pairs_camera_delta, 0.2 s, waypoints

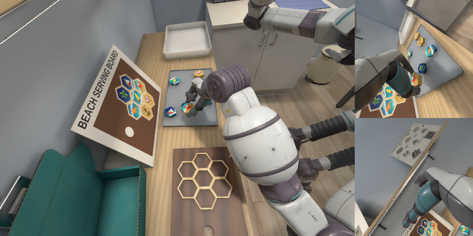R 112 -514 490, -75 55 -36, -66 -61 44, 119, tips 21 -14 152, 30 130 154, 6 130 155. L 47 -45 643, -41 58 70, 6 79 -62, 28, tips 21 -25 153, 22 -90 155, 9 -55 79. Camera 571, -11 -61 -78

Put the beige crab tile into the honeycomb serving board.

R: position x=+0 y=+0 z=+0 rotation rx=+0.0 ry=+0.1 rz=+0.1 | L: position x=+13 y=+49 z=-42 rotation rx=-2.0 ry=-11.4 rz=-14.6 grip=-15 thumb thumb_x=+0 thumb_y=-10 thumb_z=-1 index index_x=+1 index_y=+10 index_z=-1 middle middle_x=+0 middle_y=+0 middle_z=+0
